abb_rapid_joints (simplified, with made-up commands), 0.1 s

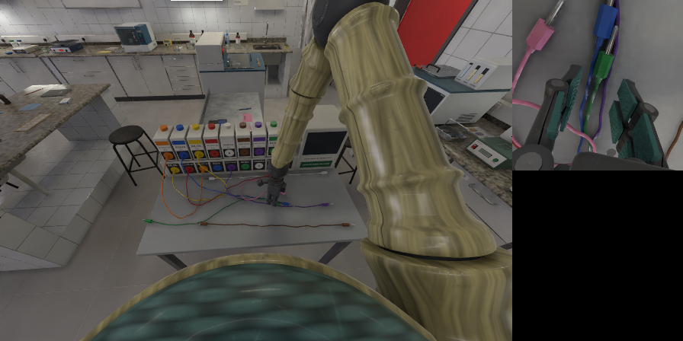R joints 125 -3 10 119 -43 -8 164, 600 -123 43, 1 1 -100, -92 40 0, 44. Torso joints 730. Camera 129 -6 777, 67 -5 -74, -7 -100 0
MoveAbsJ [124.8,-2.9,9.6,118.6,-43.2,-8.0,164.0], v10, fine, tool0;
g_MoveTo 43.8;
Set_torso [729.7];

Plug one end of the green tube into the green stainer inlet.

MoveAbsJ [123.2,-4.4,8.4,117.8,-39.4,-6.2,160.8], v150, fine, tool0;
